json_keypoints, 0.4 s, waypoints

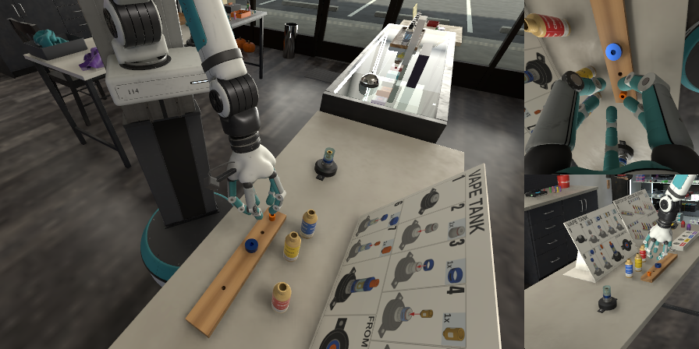R 569 164 991, 30 10 -95, -83 53 -20, 38, tips 0 -27 146, 26 -8 146, 16 22 146, -16 22 147, -26 -9 147. Camera 904 21 1434, -67 29 -69, 38 92 1
{"arm": {"points": [533.3, 152.3, 1104.6, 592.7, 148.7, 996.4, 544.8, 179.4, 984.7], "thumb": [0.0, -26.9, 146.2], "index": [26.1, -8.0, 146.4], "middle": [15.9, 22.1, 146.5], "ring": [-15.9, 21.8, 146.6], "little": [-26.3, -8.8, 146.5]}}

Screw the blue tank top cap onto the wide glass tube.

{"arm": {"points": [554.0, 114.3, 1090.0, 615.5, 109.6, 983.0, 565.2, 135.2, 968.8], "thumb": [0.0, -26.8, 146.2], "index": [25.4, -8.0, 146.3], "middle": [16.4, 21.7, 146.4], "ring": [-15.4, 21.3, 146.5], "little": [-26.4, -8.7, 146.5]}}
